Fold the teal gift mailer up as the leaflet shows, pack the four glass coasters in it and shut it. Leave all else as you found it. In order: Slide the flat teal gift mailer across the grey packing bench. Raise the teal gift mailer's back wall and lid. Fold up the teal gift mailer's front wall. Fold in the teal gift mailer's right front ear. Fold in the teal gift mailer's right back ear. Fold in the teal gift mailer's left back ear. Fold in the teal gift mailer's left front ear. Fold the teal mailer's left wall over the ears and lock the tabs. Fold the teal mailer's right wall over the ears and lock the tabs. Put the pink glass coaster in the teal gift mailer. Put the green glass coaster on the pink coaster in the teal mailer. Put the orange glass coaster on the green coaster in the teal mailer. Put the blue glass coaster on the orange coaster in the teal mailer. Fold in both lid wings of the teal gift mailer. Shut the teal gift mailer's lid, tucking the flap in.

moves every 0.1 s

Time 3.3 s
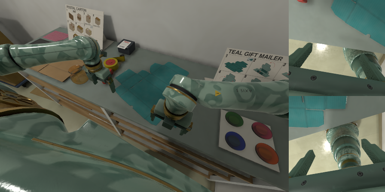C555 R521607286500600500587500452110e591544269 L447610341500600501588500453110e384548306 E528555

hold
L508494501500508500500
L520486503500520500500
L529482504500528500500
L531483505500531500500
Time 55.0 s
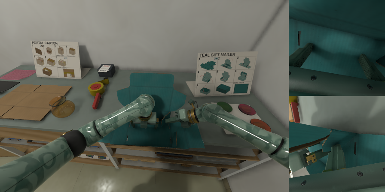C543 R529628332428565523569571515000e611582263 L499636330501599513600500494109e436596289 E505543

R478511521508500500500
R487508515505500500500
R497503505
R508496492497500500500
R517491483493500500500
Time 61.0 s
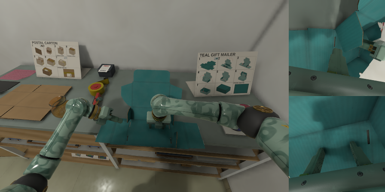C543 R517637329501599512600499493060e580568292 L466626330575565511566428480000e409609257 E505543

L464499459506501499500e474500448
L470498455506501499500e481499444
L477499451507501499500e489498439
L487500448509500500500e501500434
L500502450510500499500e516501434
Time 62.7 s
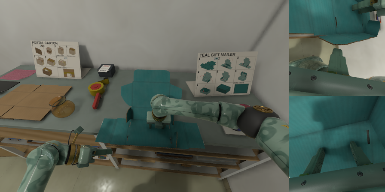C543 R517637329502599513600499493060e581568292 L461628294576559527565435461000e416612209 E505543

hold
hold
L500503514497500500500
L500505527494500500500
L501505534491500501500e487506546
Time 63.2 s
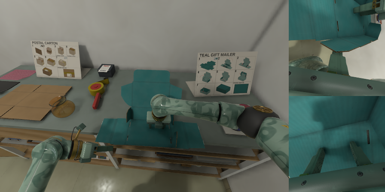C543 R517637329502599513600499493060e580568292 L462629300576560524565433463000e413613216 E505543

L503504532488500501500e488503549
L508502530487500501500e490500550
L513499528487500501500e494498548
L520496524487500501500e499497545
L525494518487500501500e504496541
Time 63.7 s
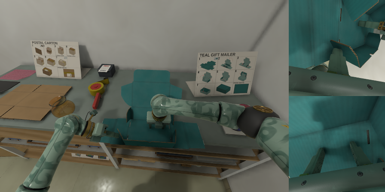C543 R517637329502599513600499493060e581568292 L466630313575565511566428478000e409613242 E505543

L530495511486499501500e508497535
L532497505486499501500e511498529
L533501497486500501500
L532503490487500501500
L528507482491500500500
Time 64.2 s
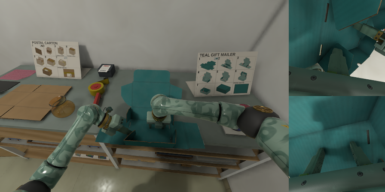C543 R517637329502599512600499493060e581568292 L483629315574567493567426498000e414612256 E505543

L522508479
L512506485
L504501496500500500500
L492497510501500500500e499498505
L483493519503500500500e495495510
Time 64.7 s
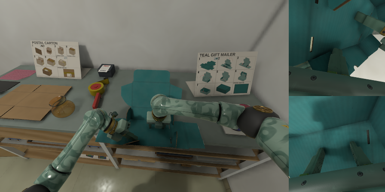C543 R517637329501599513600499493060e580568292 L488631311574567491567426500000e417613253 E505543

L476493520506500500500e491495506
R502505499500499501500 L473494517510500499500e488497497
R504484498499491500500 L469498510513500499500e487500485
R506461496498481500500 L466499502513498499500e487502474
R507450495498472500500 L456499492507489495500e485502456
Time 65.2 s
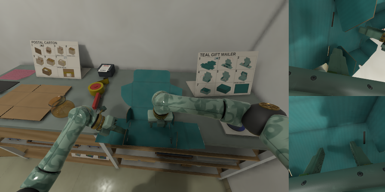C544 R518630328500599511600499506060e583563292 L473628317575566504566426488000e410612248 E505543

R508454494497468500500 L446500485501480490500e486501440
R510462494496466499500 L447504480497474486500e498501431
R512469496496466499513 L457509478496472485500e516501430
R513476496496466500500 L473516475496471485500e536501431
R514481496497467500526 L485520475497473486500e547500439
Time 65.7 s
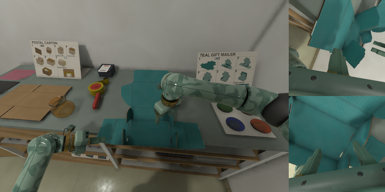C543 R524612326496600504579501561073e591555291 L450631307579549537547413515000e413613215 E505543

R515487497497467499500 L493515483498482491500
R515492500497467499513
R514497502496467499500
R515501503497467499511
R518508506497469499500
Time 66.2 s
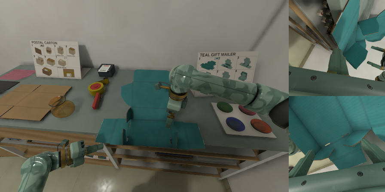C543 R531608325497600496531505595110e594555290 L448635303576544548537410523000e422612205 E505543

R520513509498474499500
R513510507499485499500
R505504502500494500500
L500500499
hold
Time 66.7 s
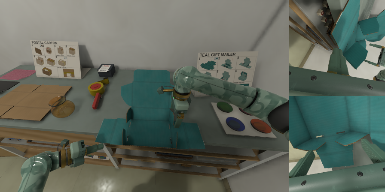C543 R537612328499600493506507600110e595558288 L448635303576544548538410523000e422612206 E505543

R500500500
hold
hold
R500500499 L500500499
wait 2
L500499499
hold
R500502499
R500508499
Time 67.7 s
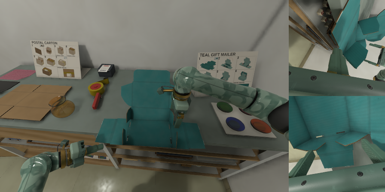C543 R537612328499600493506507600110e595559288 L448635302576544548537410523000e422612205 E505543

R500512499
R499513499 L500500500
R499510495501500499500
R499506489
R499503484500500500500
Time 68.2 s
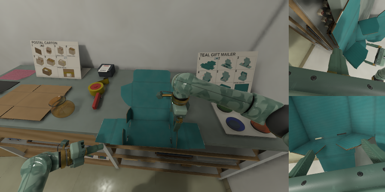C543 R536617326500600494506506600110e596562287 L448635302576544548537410523000e422612205 E505543

R500503482498500501500
R500504483499500500500
R499507484501500500500
R499508489502500500483
R500509495501500500500
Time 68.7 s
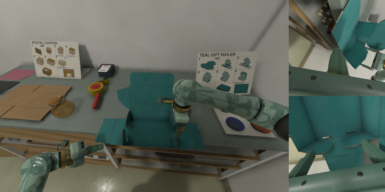C543 R536618318500600496507504600095e599563285 L448635303576544548537410523000e422612206 E505543

R500510501501500500486
R501512502501500500500
R500511502502500500492
R500512501
R497511499502500500500
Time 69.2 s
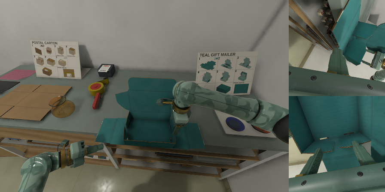C543 R536620320500600499506501600071e599564285 L448635303576544548537410523000e422612206 E505543

R492512498e494511499
R488512497500500500507e490512501
R486512497
R486512496499500500518
R487513497
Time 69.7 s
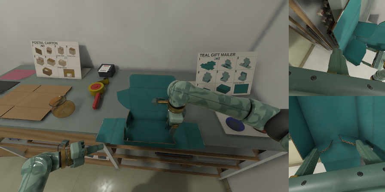C543 R531619321500600500506500600088e595565287 L448636303576544548537410523000e422612206 E505543

R492514497
hold
R501511497501500500500
R501511497
hold
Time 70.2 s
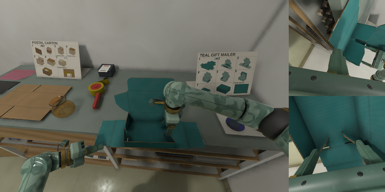C543 R528620321500600500507500600088e593565288 L448635303576544548537410523000e422612206 E505543

R502511497 L501506501500499500500
L501518503500498500500
L502528504500497500500
L502534507e517506508
L502536515496498503500
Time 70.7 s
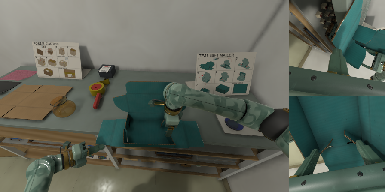C543 R527620321500600503506497600088e593566290 L448639306576539553534408520000e426614209 E505543

R500503507499500500500 L500503506499500500510
L500503506499500500505
R500503504497500500500 L499505505
L500505503
R500503499
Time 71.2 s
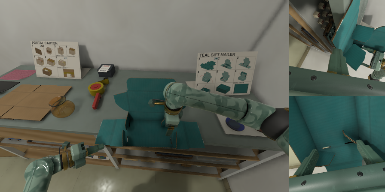C543 R527619321500600504507496600089e593565288 L448637304577537552532407518000e425613206 E505543

hold
R500504500496500500505 L500505500497499502500
R501504500491498501500 L499503493494499505500
R504504499487497501505 L499506488492500506500
R509502496488498500500 L500517488493500504500
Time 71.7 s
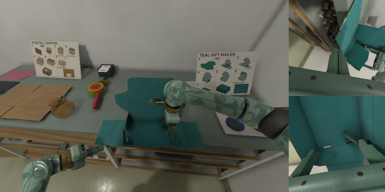C543 R528619320499600494504506600099e592564288 L447638301574544550537410524000e424612203 E505543

R514501495492500500508 L501522496e509501501
R519501497496501500500 L501525503
R519501498 L501521506500500501500
R511502498 L500512504
hold
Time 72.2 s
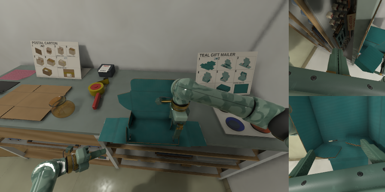C543 R535619318499599489504511599107e597563286 L448649302574546550538411526000e427613205 E505543

R501502499
L500500500
R502502500499499500495
R503502501499495500500
R505502502499491500493
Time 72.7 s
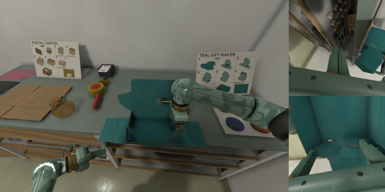C543 R535619319499599489503511599101e597563286 L448649302574546550538411526000e427613206 E505543

R505502503498489500500
R504503503499490500500
R502505502500494500500
R501507501501498500500
R501508500
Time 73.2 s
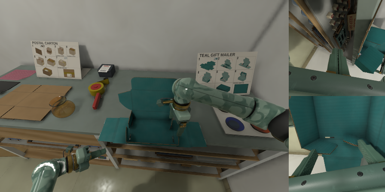C543 R537619320501600490488510599095e597564286 L448649302574546550538411526000e427613206 E505543

R501509501500500500494
R501510502500500500500
R500511502501500500494
R500512503502499501500
R500512503502498501495
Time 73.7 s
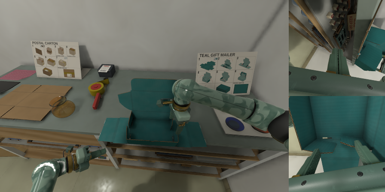C543 R537620322501600494488506599080e597565286 L448649302574546550538411526000e427613206 E505543

R501514503503498501500
R500514503503500501500
R498514501501506500500
R495514500499511500506
R493514499498513500500
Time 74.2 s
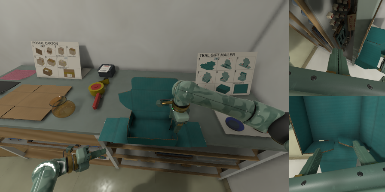C543 R536620323500600500493500600077e597566285 L448649302574546550538411526000e427613206 E505543

R492515498498511500513
R490515498498508500500
R491516497
R495515498498502500500
hold
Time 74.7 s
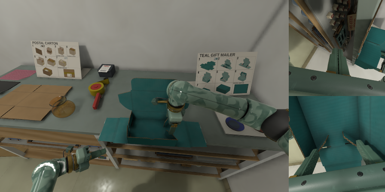C543 R531621323500600499505501600088e594566288 L448649302574546550538411526000e427613206 E505543

hold
L507498514501502499500
L512496527501503498500
L510496535501503499500e498509533
L505495533e499507531
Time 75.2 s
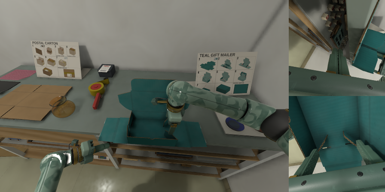C543 R531621323500600499505501600088e594566288 L451648311576544548537410524000e426616215 E505543

L501482521e493503518
L497468508e485499505
L497460502500501500500e481496500
L500458501500502500500e480495502
L505459501499503502500e479496507
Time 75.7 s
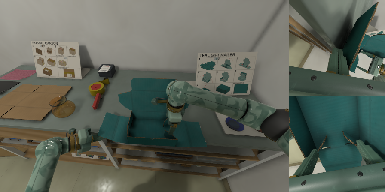C543 R531621323500600500505500600090e594566288 L451632316577544547538410523000e419615220 E505543

L510462502497504504500e476496514
L514467507496509505500e470494530
L516472513497514506508
L517479516497516508500
L517484516496516509518
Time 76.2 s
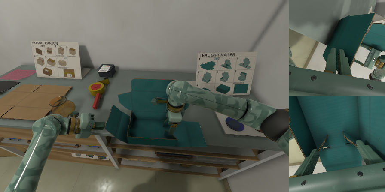C543 R531621323500600499505501600088e594566288 L457616319578553533549415520006e405611237 E505543

L518488516497516509500
L518491517497516509527
L517496517498516509500
L516501518499516509540e508486546
L514507519500516509540e515488542
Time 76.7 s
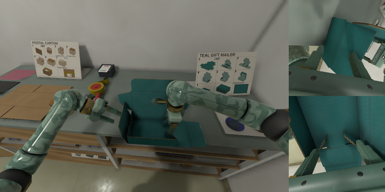C543 R531621323500600499505501600089e594566288 L466612328573569505568427505076e401602264 E505543

L513509519500515509513
L517505513500509506500
L525501504
R502513498 L528502500500500499500
L528506499500499498500
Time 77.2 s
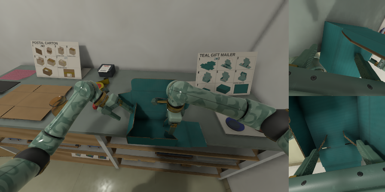C543 R531621323500600500505500600089e594566288 L476614333567574495574433495088e409599276 E505543

L527510499502498500500e521512495
L525514499504497504495e521513493
L519514499506496508500
L511514500508495511495
L506512500509494513500
